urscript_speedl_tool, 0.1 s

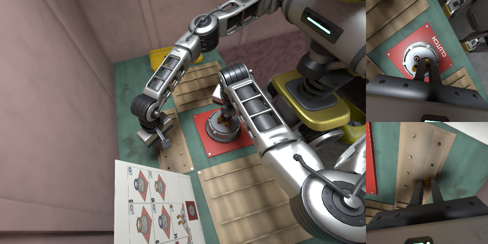R -130 553 274, 1 100 0, -70 0 -71, 21. L 125 490 352, 15 96 23, 85 0 -53, 11. Base. Camera 599, -8 84 54, 100 9 0

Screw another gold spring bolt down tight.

speedl(in_tool([0.000, 0.000, 0.000, 0.00, 0.00, 0.00]), a=5) # right
rq_move(207) # right
speedl(in_tool([-0.004, 0.001, 0.015, 0.00, 0.00, 0.00]), a=5) # left
rq_move(255) # left
set_base([0.000, 0.000, 0.00])
